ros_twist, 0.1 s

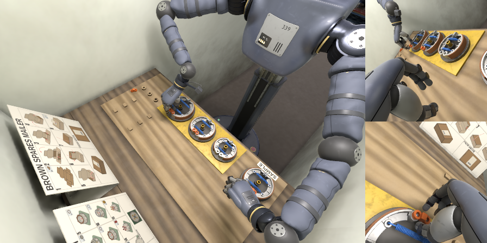R 467 -196 73, 0 -2 -100, 100 -4 0, 12, tips 15 28 124, 15 66 125, 7 44 69, -10 41 62, -21 39 57. L 565 272 144, 1 -24 -97, 44 87 -21, 31, tips 15 -24 124, 24 -70 125, 7 -70 126, -10 -40 66, -22 -39 60. Base. Camera 806 239 800, -39 -40 -83, -75 66 3

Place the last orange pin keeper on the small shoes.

right_twist: {linear: {x: 0.001, y: 0.000, z: 0.009}, angular: {x: 0.00, y: 0.00, z: 0.00}}
right_gripper: {position: 0.011}
right_thumb: {thumb_x: 0.000, thumb_y: 0.000, thumb_z: 0.000}
right_index: {index_x: 0.002, index_y: -0.011, index_z: 0.001}
right_middle: {middle_x: 0.000, middle_y: 0.000, middle_z: 0.000}
right_ring: {ring_x: 0.001, ring_y: 0.002, ring_z: 0.014}
right_little: {little_x: -0.005, little_y: 0.001, little_z: 0.014}
left_twist: {linear: {x: 0.000, y: 0.000, z: 0.000}, angular: {x: 0.00, y: 0.00, z: 0.00}}
left_gripper: {position: 0.031}
left_thumb: {thumb_x: 0.000, thumb_y: 0.000, thumb_z: 0.000}
left_index: {index_x: 0.000, index_y: 0.000, index_z: 0.000}
left_middle: {middle_x: 0.000, middle_y: 0.000, middle_z: 0.000}
left_ring: {ring_x: 0.000, ring_y: 0.000, ring_z: 0.000}
left_little: {little_x: 0.000, little_y: 0.000, little_z: 0.000}
cmd_vel: {linear: {x: 0.000, y: 0.000}, angular: {z: 0.00}}
